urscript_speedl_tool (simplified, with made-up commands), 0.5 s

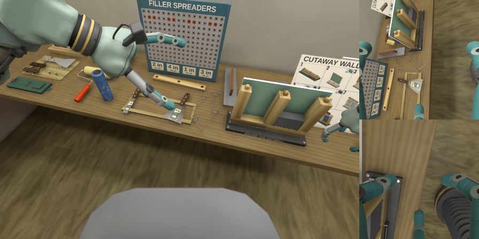R 573 528 329, 16 99 0, -55 9 -83, 74, tips 0 -45 146, 39 22 147, -39 22 146. L -39 250 322, 71 67 22, 20 10 -97, 142, tips 0 82 147, 71 -41 147, -71 -41 147. Base. Head 0 52. Camera 690, 0 78 62, 100 0 0

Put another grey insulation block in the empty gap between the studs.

right: speedl(in_tool([-0.005, 0.003, -0.005, 0.00, 0.01, 0.00]), a=5)
right: rq_move(122)
right: set_thumb([0.000, 0.000, 0.000])
right: set_index([0.000, 0.000, 0.000])
right: set_middle([0.000, 0.000, 0.000])
left: speedl(in_tool([-0.006, -0.003, -0.005, 0.00, 0.01, 0.00]), a=5)
left: rq_move(0)
left: set_thumb([0.000, 0.000, 0.000])
left: set_index([0.000, 0.000, 0.000])
left: set_middle([0.000, 0.000, 0.000])
set_base([-0.031, -0.089, 0.062])
set_head([0.00, 0.00])
